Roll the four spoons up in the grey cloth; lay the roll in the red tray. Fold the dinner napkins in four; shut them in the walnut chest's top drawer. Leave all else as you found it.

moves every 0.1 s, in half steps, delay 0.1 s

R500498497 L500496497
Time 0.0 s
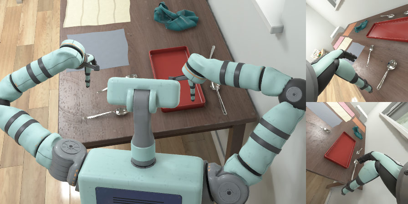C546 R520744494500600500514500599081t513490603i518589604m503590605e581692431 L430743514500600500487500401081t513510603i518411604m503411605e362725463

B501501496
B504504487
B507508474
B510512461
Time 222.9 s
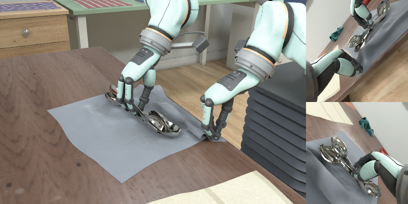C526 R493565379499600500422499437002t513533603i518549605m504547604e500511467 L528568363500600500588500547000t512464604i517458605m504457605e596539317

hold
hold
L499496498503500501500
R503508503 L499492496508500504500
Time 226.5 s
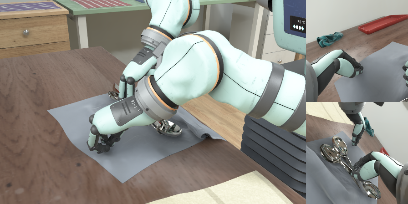C526 R494565379500600500422500437002t513532604i517548605m504545604e500511467 L482566351477587544588499547000t511465604i519460605m504457605e584546328

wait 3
L501498502
hold
hold
L501498502t501496499
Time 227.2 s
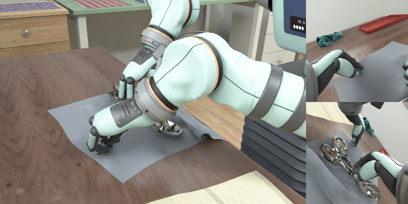C526 R494565379500600500422500437002t513532604i517548605m503545604e500511467 L482567351477587544588499547000t511465604i519460605m504457605e584546329

L501500504i499501500
hold
L503498501t502496499
Lt502496499
hold
Lt502495499i499504499
hold
L498500501
L496500499
L491498499
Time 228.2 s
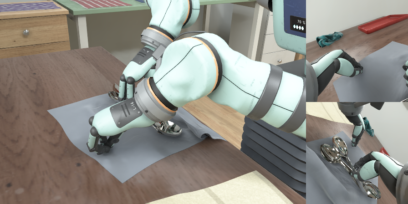C526 R494565379500600500422500437002t513532604i517548605m503545604e500511467 L481567351477587544588499547000t511465604i518459605m504458604e584546329

L488498496
L486500496
L486500496
L486498496
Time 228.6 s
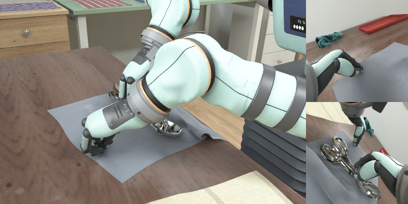C526 R494565379500600500422500437002t513532604i517548605m503545604e500511467 L479567350477587544588499547000t511465604i518459605m504459604e582545330

L486498496
L486500496
Rt499506498 L488500496
L488500496
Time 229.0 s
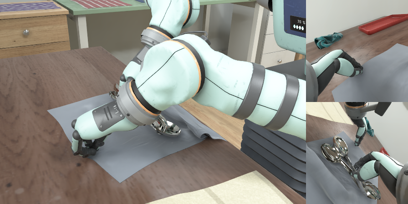C526 R494565379500600500422500437002t513532604i517548605m503545604e500511467 L476567349477587544588499547000t511465605i518459605m504459603e579544332

Ri500495498 L486500496
R501498502 L486500496
L488500496
L490500497
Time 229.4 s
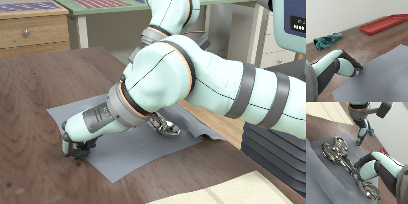C526 R494565379500600500422500437002t513532604i518548605m503545603e500511468 L472567348477587544588499547000t511465605i518459605m504460603e577542334

L493500498
hold
hold
hold
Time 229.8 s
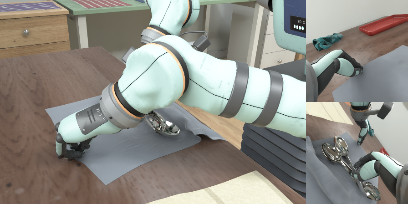C526 R494565379500600500422500437002t513532604i518548605m503545603e500511468 L471567347477587544588499547000t511465605i518459605m504460603e575541335

hold
Rt500503499i500498499m500498499 L504494501
Rt500501500i500499500m500499500 L506488500
Rt500499500i500501500m500501500 L510482499
R503500501t500498500i500502500m500502500 L513474500
